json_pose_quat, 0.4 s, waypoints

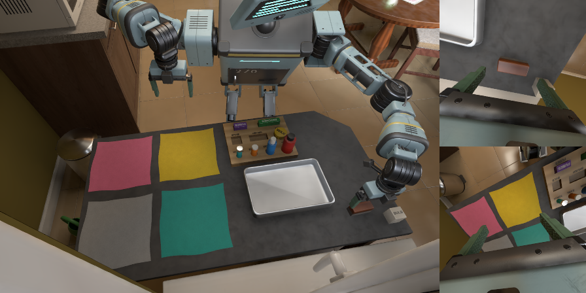R 370 -320 312, 0 0 -100, 0 100 0, 110. L 659 372 87, 1 1 -100, -21 98 1, 110. Base. Camera 1035 -124 925, -58 -3 -81, -4 100 -1
{"right": {"position": [0.370, -0.320, 0.312], "rotation": [0.001, 0.000, -1.000, 0.000], "gripper": 0.110}, "left": {"position": [0.659, 0.372, 0.087], "rotation": [0.006, -0.108, 0.994, 0.005], "gripper": 0.110}, "base": [0.000, 0.000, 0.000]}

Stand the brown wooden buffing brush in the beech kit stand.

{"right": {"position": [0.369, -0.319, 0.312]}, "left": {"position": [0.658, 0.372, 0.051], "rotation": [0.007, -0.124, 0.992, 0.006], "gripper": 0.107}}
